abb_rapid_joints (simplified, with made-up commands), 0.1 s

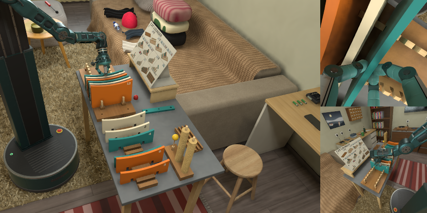R joints -83 35 43 -41 -89 -72, 212 439 896, 4 -2 -100, -94 34 -4, 5, tips 0 -19 153, 6 4 148, -5 3 151. Torso joints 838. Base. Camera 1495 -444 2014, -49 57 -66, 69 72 11
MoveAbsJ [-83.1,34.5,42.6,-41.1,-89.3,-71.6], v10, fine, tool0;
g_MoveTo 5.1;
Set_thumb [0.0,-19.3,153.1];
Set_index [6.1,3.5,147.7];
Set_middle [-5.4,3.1,151.3];
Set_torso [838.3];
Set_base [0.0,0.0,0.0];

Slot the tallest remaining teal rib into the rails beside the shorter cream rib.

MoveAbsJ [-83.1,34.7,42.4,-41.2,-89.3,-71.6], v10, fine, tool0;
g_MoveTo 7.1;
Set_thumb [0.0,4.2,140.4];
Set_index [-9.7,-5.4,135.8];
Set_middle [17.5,-9.8,132.5];
